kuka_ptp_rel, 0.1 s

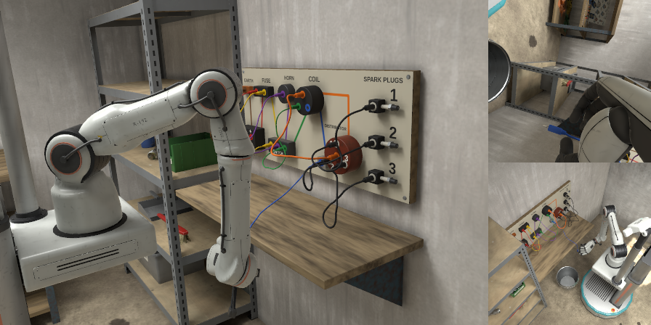R joints 40 64 120 54 79 83, 471 -8 664, 79 36 -49, -41 91 1, 17, tips 24 40 155, 24 94 156, 9 62 105, -14 57 93, -30 56 84. Torso joints 513. Base. Camera -118 -1049 1315, 49 83 -26, 85 -52 -7

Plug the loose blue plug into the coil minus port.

PTP_REL {A1 -0.62, A2 0.21, A3 -0.05, A4 0.97, A5 -0.67, A6 0.05}
GRIP(17.0)
